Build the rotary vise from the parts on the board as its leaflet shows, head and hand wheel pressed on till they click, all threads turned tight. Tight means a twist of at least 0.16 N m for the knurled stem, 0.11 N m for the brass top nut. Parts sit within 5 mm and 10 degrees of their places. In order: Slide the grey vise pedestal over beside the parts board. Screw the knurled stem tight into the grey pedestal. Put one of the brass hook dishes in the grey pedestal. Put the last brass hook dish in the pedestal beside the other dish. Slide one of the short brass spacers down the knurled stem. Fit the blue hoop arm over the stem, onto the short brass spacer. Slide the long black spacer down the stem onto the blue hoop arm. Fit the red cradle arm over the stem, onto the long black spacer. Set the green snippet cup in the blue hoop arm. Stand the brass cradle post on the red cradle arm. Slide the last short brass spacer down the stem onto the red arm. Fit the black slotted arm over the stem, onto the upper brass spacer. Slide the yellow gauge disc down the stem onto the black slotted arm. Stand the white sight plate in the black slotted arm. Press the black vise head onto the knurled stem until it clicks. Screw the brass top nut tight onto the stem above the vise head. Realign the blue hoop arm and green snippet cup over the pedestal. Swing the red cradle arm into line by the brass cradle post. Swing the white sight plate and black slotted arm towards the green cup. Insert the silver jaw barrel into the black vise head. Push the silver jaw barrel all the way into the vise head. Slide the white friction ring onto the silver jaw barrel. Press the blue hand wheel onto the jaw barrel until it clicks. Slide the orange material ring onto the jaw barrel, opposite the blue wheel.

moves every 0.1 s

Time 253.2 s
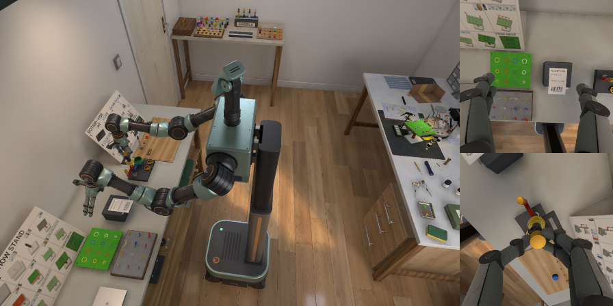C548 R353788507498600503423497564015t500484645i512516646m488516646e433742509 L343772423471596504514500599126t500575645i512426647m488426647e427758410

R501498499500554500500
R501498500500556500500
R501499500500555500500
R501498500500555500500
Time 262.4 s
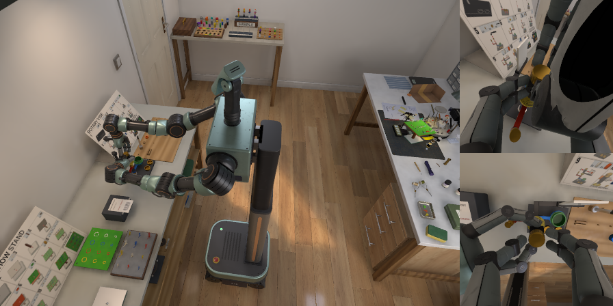C548 R353788507501600503490497599030t500476646i512523647m488523647e432739509 L353797506497550587595476517018t500517645i512483646m488482646e430754429

R503499500500445500500
R503498501500446500500
R503499501500447500500
R504500501500446500500
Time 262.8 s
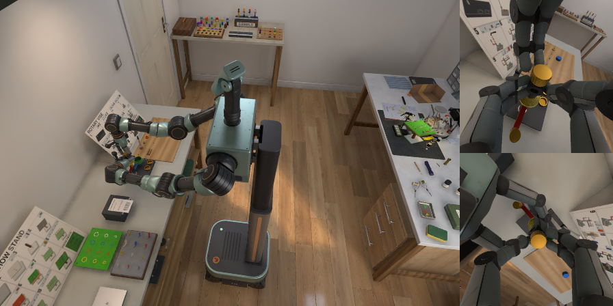C548 R352788506498600502421497561029t500477645i512523647m488523647e433741509 L353797506497550587595476518018t500517645i512483646m488482646e430755429

R505501503500445499500
R504501503500445499500t500497501
R503501503500445500500t500495501
R503501502500446500500t500495501
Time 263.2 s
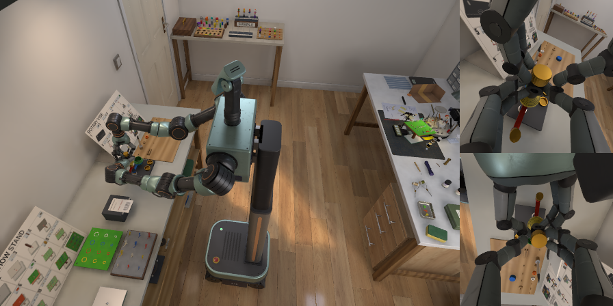C548 R353788507497600500401497484029t500477645i512523647m488523647e434743510 L353797506497550587595476518018t500517645i512483646m488482646e430755429

R502499501500445500500t500498500
R501498500500445500500t500501500
R501498500500445500500t500501500
R501498501500446500500
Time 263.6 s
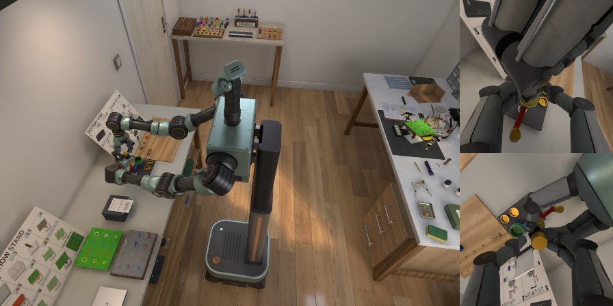C548 R353788507498600498445497417030t500476646i512523647m488523647e433742511 L353797506497550587595476517018t500517645i512483646m488482646e429754429

R500499501500445500500
R500499500500446500500
R501498499500448500500
R501498499500457500500
